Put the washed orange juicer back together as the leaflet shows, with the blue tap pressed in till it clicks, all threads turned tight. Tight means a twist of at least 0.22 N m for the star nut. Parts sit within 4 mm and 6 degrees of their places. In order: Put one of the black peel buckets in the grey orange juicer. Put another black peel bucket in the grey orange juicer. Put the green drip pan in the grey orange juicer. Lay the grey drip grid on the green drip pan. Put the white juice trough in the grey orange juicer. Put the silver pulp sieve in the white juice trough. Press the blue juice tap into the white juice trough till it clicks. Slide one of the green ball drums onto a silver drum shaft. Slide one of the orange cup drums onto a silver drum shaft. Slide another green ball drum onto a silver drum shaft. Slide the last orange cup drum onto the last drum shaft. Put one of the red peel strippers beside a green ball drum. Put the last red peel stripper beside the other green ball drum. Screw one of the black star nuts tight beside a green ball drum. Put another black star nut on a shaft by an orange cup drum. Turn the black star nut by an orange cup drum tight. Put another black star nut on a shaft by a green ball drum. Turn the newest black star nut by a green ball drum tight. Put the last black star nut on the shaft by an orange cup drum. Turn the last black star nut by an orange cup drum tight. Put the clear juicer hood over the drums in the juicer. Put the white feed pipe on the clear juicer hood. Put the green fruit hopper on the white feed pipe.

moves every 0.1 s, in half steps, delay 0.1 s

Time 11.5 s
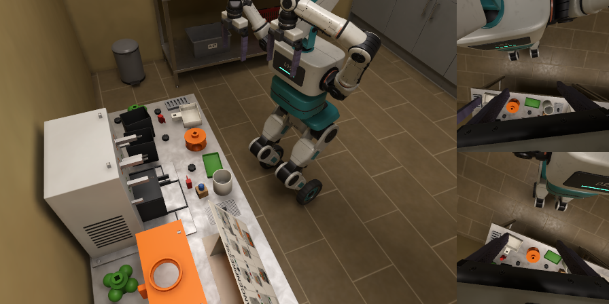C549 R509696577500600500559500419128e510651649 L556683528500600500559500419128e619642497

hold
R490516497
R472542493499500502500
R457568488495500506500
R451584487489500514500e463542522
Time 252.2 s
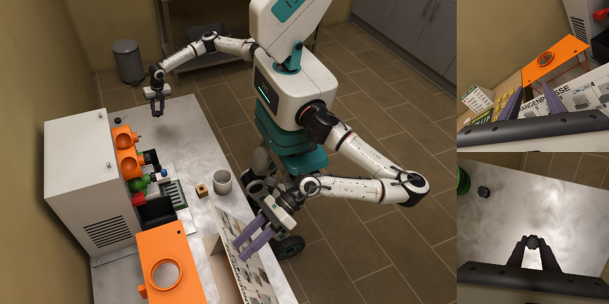C549 R410778559477597496585522547034e485696607 L510712346430550449476550583052e632686383

R524452383486492548500
R526452384486492548500e507506505
R524450385488492549500e495516492
R523448382487490551500e487532478
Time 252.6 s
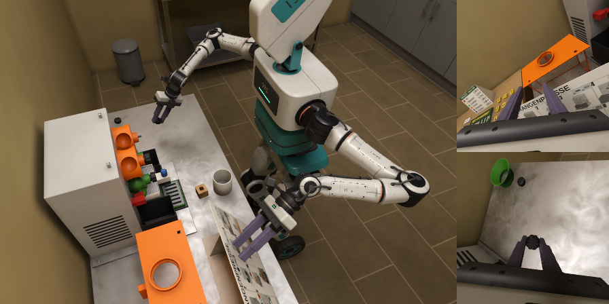C549 R414769537447584487570552549034e487697609 L510712346430550449476550583052e632686383

R523448382487490551500e480548463
R522448384487492551500e475560448
R524446385487492551500e476568433
R524444385487492551500e479572424
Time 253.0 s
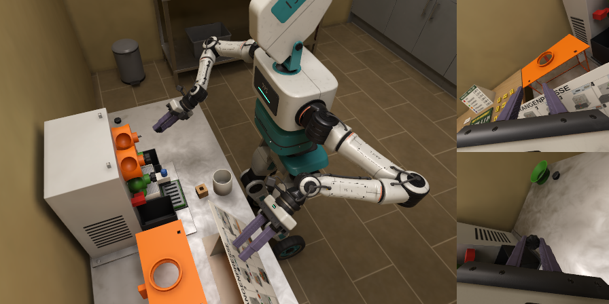C549 R420756509419553475538580546034e482710598 L510712346430550449476550583052e632687383

R524444385487492551500e484572413
R524444385489492552500e486566405
R524444385489492552500e490558400
R522448391490494543500e494544402
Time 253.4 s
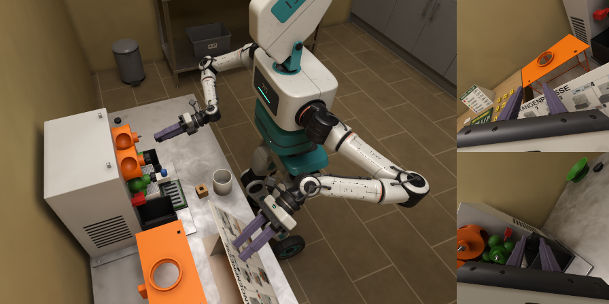C549 R426744483407517466503592539034e478725577 L510712346430550449476550583052e632687383

R518458400495496526500e494528408
R511468414498498510500e492512420
R504474433
R499482451500498500500
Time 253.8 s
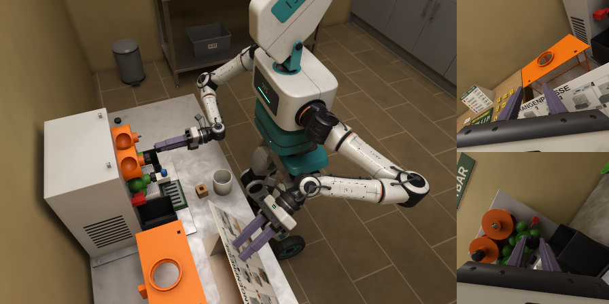C549 R429736463407500464486592536034e477729559 L510712346430550449476550583052e632687383

R497490469
R497494484
hold
hold
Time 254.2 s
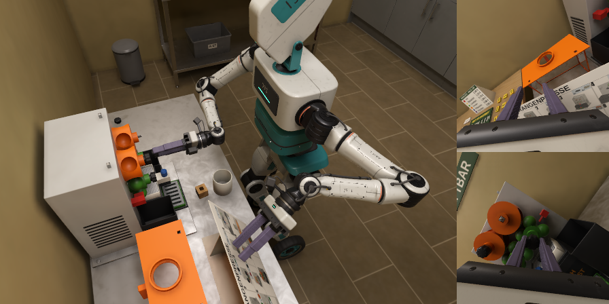C549 R429734457407500464486592536034e477729555 L510712346430550449476550583052e632687383

hold
R500500500
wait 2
R491500496
R483498494
